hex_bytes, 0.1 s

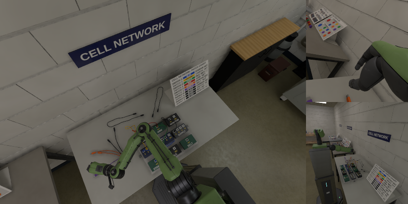R -372 1058 3, -48 87 9, -86 -49 17, 16, tips 15 24 125, 15 68 126, 6 43 74, -10 40 66. Base. Camera 2116, 2 91 42, 100 -2 0

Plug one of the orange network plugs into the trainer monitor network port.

8097BC86D800800800D4A800800800800800800800800800800800800800800800
